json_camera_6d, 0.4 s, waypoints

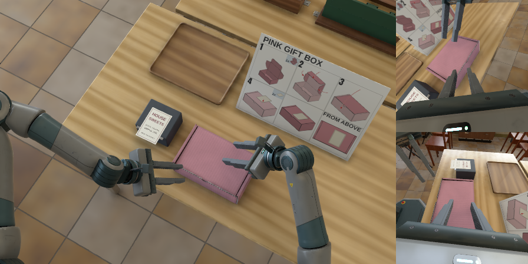R 107 65 1439, -59 -3 80, 54 -75 37, 54. L -59 127 1422, 70 9 71, 16 95 -28, 32. Base. Camera 1486, -3 -40 -92
{"right": {"position": [0.107, 0.065, 1.439], "rotation": [-0.592, -0.658, -0.465, 0.544, -0.752, 0.372], "gripper": 0.054}, "left": {"position": [-0.059, 0.127, 1.422], "rotation": [0.699, -0.306, -0.647, 0.158, 0.948, -0.277], "gripper": 0.032}, "base": [0.000, 0.000, 0.000]}

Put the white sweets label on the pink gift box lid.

{"right": {"position": [0.144, 0.081, 1.421], "rotation": [-0.662, -0.597, -0.453, 0.492, -0.802, 0.337], "gripper": 0.016}, "left": {"position": [-0.112, 0.079, 1.468], "rotation": [0.606, 0.124, -0.786, -0.053, 0.992, 0.116], "gripper": 0.032}, "base": [0.001, 0.000, 0.000]}
